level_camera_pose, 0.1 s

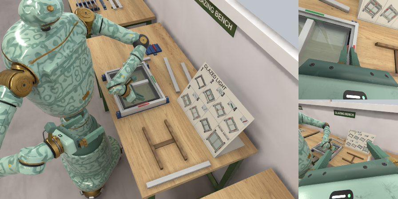R -209 707 485, 65 18 73, 75 -29 -60, 110. L -43 1070 920, 66 71 25, 37 -1 -93, 9. Base. Camera 2017, 0 76 65, 100 0 0
R448677371565518573575471440110 L489767480566571525537499407009 B500500500

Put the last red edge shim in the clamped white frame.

L491763488563571532546499411010
